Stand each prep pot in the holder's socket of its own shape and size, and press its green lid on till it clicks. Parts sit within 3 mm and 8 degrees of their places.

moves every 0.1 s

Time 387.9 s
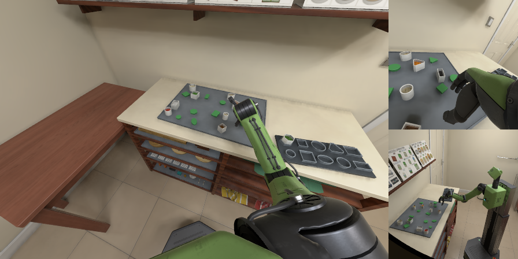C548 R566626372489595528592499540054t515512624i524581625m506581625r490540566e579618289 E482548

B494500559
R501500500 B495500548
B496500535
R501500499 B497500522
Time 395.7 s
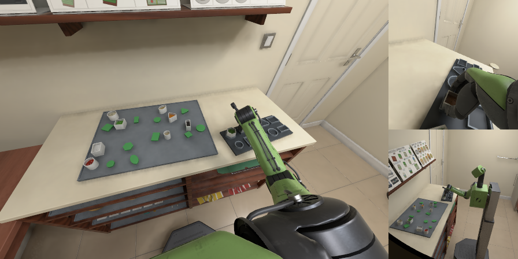C548 R572639376489596527593501536030t515523624i524568625m506568625r490543556e578619288 E482548

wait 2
R500501500t501511498i499495499m500495499
Rt500501500i500499500m500499500
R500500500t500499500i500502500m500501500
R500498500t500497500i500503500m500503500
R499487500499500499500t500497500i500504500m500504500
R498474500499499498500t500493500i500508500m500509500r500499502
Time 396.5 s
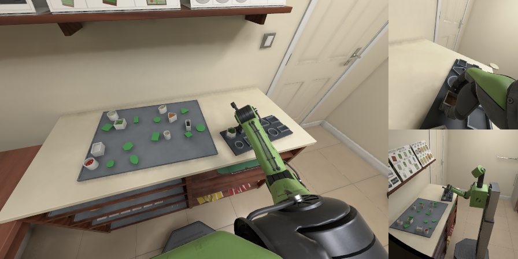C548 R572637375489596526593500536036t515520624i524571625m506571626r490543556e578618289 E482548

R492470501497494497500t500486500i500515500m500516500r500499505
R486475501494488495500t500484500i500518500m500518500r500498507
R480484501493483495500r500498506
R477491502494482496500r500499505
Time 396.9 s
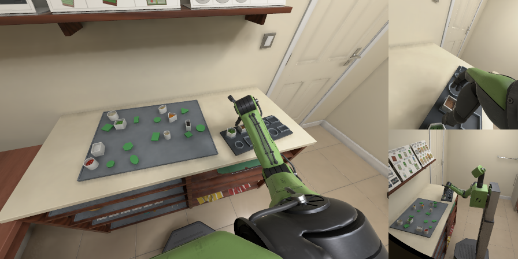C548 R567627376492598519587498549071t515504625i524590625m506590626r490540563e575616294 E482548

R476497501494482497500
R477499501495484497500
R485500501497489498500
R493500501
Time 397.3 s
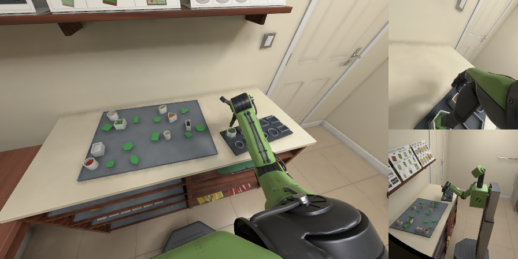C548 R559626376493599510574499567074t515502624i524591625m506591626r490540565e570618296 E482548

hold
hold
hold
B500500505
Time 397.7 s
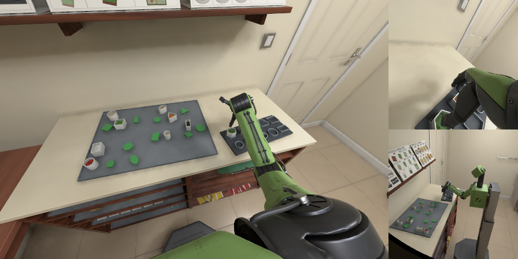C548 R559626376492599510574499568074t515502624i524591625m506591626r490540566e570618296 E482548

B501500513
B502500523
B502500532
R498500501 B502500541
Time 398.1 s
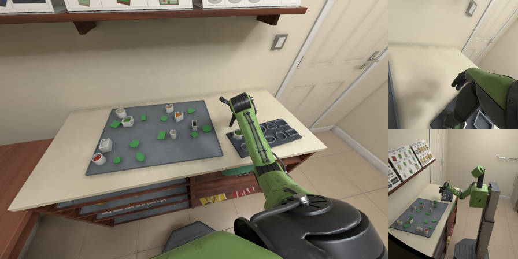C548 R559626376492599510574499568074t515502624i524591625m506591626r490540566e571618295 E482548

B503500550
R499499500500500500500 B504500557
R499500500 B504500565
B504500571
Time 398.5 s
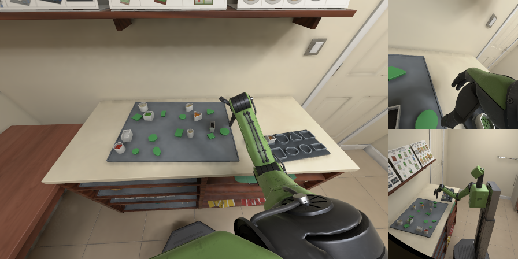C548 R558626376492599510574499568074t515502624i524591625m506591626r490540566e571618294 E482548

B505500576
B505500579
B506500583
B506500586
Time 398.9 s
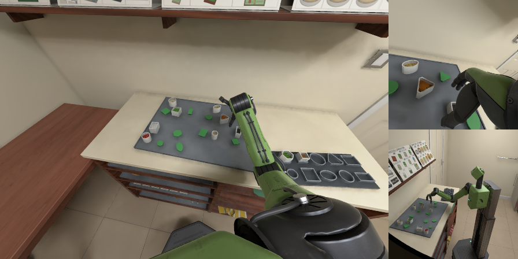C548 R558626376492599510574499568074t515502624i524591625m506591626r490540566e569618296 E482548

R499500500 B506500588
B505500588
B505500587
R500499500500500500500 B506500585
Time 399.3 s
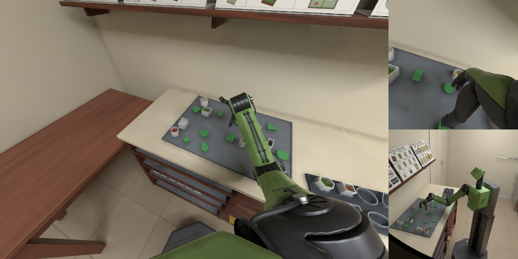C548 R558626376492599510574499568074t515502624i524591625m506591626r490540566e569618296 E482548

B506500582
R499500500 B505500577
B504500573
B504500566
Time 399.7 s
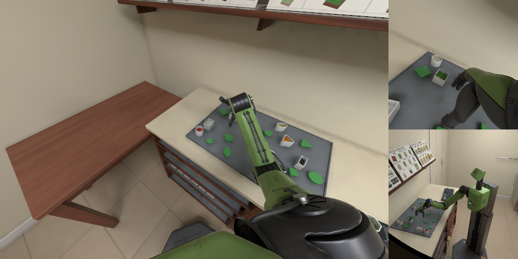C548 R558626376492599510574499568074t515502624i524591625m506591626r490540566e571618295 E482548

B504500559
R501500500 B504500551
B503500543
B503500534
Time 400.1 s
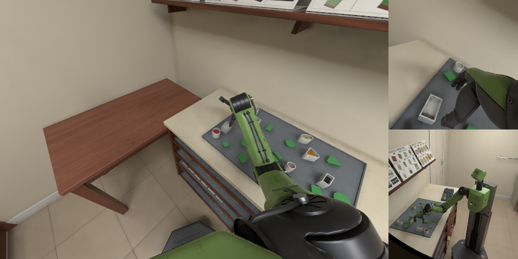C548 R559626376492599510574499568074t515502624i524591625m506591626r490540566e570618295 E482548

B502500525
B501500515
R501500499
hold
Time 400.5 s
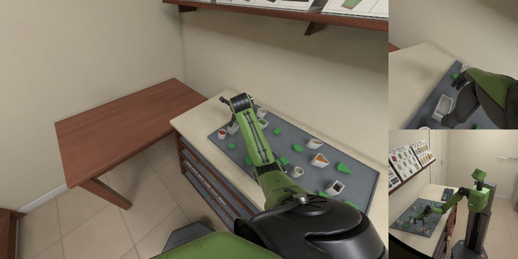C548 R559626376492599510574499568074t515502624i524591625m506591626r490540566e569618296 E482548

hold
R500500501500500500500
hold
hold
hold
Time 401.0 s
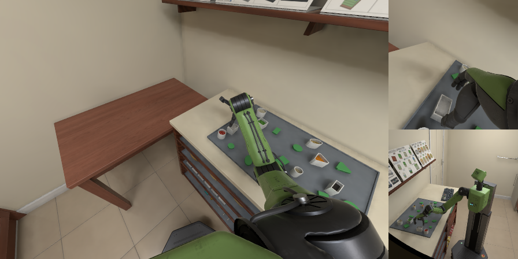C548 R559626376492599510574499568074t515502624i524591625m506591626r490540566e569618296 E482548

R499508500
R498516501500499501500
R498519501
R498516501501499501500
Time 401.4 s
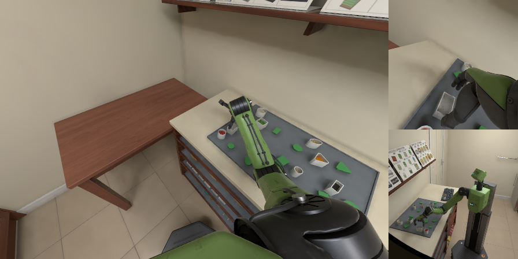C548 R558631376491599509573500568074t515502624i524591625m506591626r490540566e569619294 E482548

R498510500
R499504500
hold
hold
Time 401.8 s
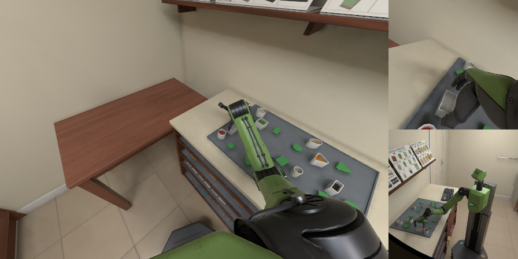C548 R558634376491599510573500569074t515502624i524591625m506591626r490540566e569620293 E482548

R500507501499499500500t500505500i500495500m500495500
R500514501499498500500
R499515501t500505500i500495500m500495500
R500510500t500504500i500495500m500495500
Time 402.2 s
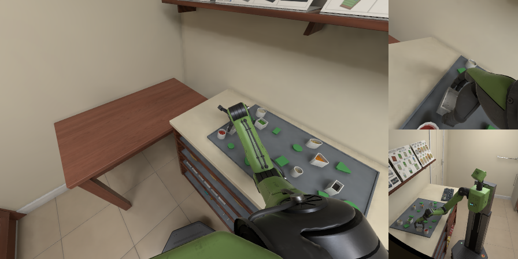C548 R558638377491599509572500570064t515507624i524586625m506586626r490540566e569621291 E482548

Rt500504500i500495500m500495500
Rt500504500i500495500m500495500
Rt500504500i500495500m500495500
Rt500504500i500495500m500494500
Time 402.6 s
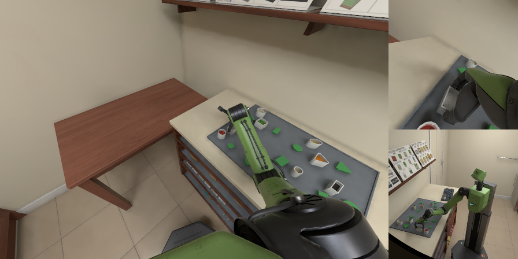C548 R558639377491599509572500570054t515511624i524580625m506580626r490540566e569622291 E482548

Rt500499500i500499500m500498500
Rt500507500i500498500m500497499
Rt501516498i499494499m500494498r500500497
R499498500t501522497i499491499m500491497
R500486500r500500497
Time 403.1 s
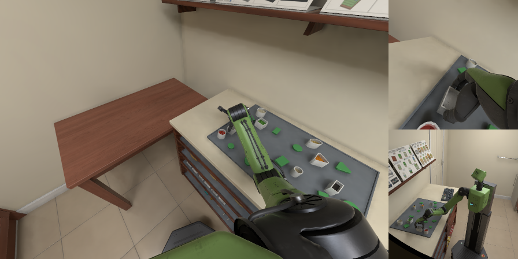C548 R558639377491599509572500570051t515513624i524579625m506579625r490540563e569622291 E482548

R501473501500502499500t501521497i499488499m500488498r500500497
R510463506500505498500
R521463512500507498500r500500497
R534474520500509498500
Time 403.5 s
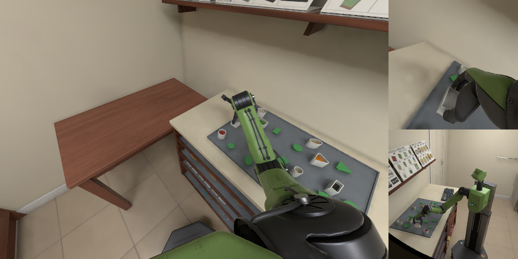C548 R564625380494599510576498564051t515513625i524578626m506578626r490540560e570616298 E482548

R543489525500510498500i499490498m500489497r500501497
R548497528500510498500
R549499528500509498500
R549499527500508499500r500501499
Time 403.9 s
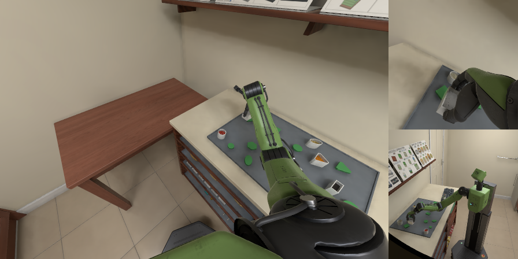C548 R583623391497600509584498554051t515513625i523578625m506578626r490541557e574607305 E482548

R548500527500506500500
R549499528501505501500
R548500527501503501500r500501499
R545499524502502502500
